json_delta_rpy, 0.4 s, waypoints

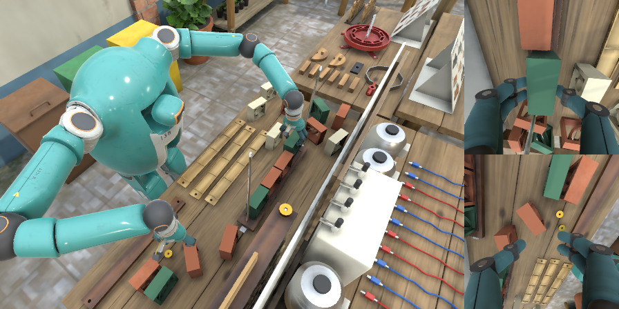R 349 -347 232, -4 8 -100, -99 -13 3, 50, tips 0 -34 145, 12 33 146, -12 33 146. L 567 261 147, 13 10 -99, -97 23 -10, 38, tips 0 28 145, 12 -27 146, -12 -27 146. Base. Camera 636 -539 1049, -25 55 -80, 92 39 -3

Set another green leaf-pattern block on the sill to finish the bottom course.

{"right": {"position": {"x": -0.4, "y": 0.0, "z": 0.0}, "thumb": {"thumb_x": 0.0, "thumb_y": 0.5, "thumb_z": 0.0}, "index": {"index_x": 0.0, "index_y": -0.2, "index_z": 0.0}, "middle": {"middle_x": 0.0, "middle_y": -0.2, "middle_z": 0.0}}, "left": {"position": {"x": 6.6, "y": -3.3, "z": -11.9}, "rotation": {"roll": -0.1, "pitch": -0.5, "yaw": -0.2}, "grip": 0.19, "thumb": {"thumb_x": 0.0, "thumb_y": -20.9, "thumb_z": -7.5}, "index": {"index_x": 0.0, "index_y": 17.7, "index_z": -5.0}, "middle": {"middle_x": 0.0, "middle_y": 17.7, "middle_z": -5.0}}, "base": {"forward": 0.0, "left": 0.1, "turn_left": 0.0}}
